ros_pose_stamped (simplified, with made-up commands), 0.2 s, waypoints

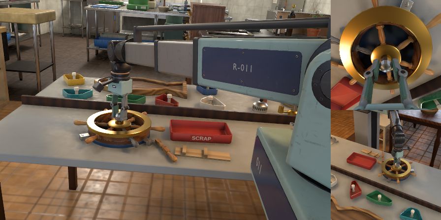R 501 -633 75, 0 0 -100, 82 -58 0, 30. Base. Camera 288 393 500, 5 -93 -36, -100 -7 7
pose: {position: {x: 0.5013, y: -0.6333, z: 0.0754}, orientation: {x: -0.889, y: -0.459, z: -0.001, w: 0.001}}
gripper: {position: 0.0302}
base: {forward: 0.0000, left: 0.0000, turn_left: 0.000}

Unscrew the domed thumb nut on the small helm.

pose: {position: {x: 0.5007, y: -0.6342, z: 0.0754}, orientation: {x: -0.686, y: -0.728, z: -0.001, w: 0.001}}
gripper: {position: 0.0154}
base: {forward: -0.0001, left: 0.0000, turn_left: 0.000}
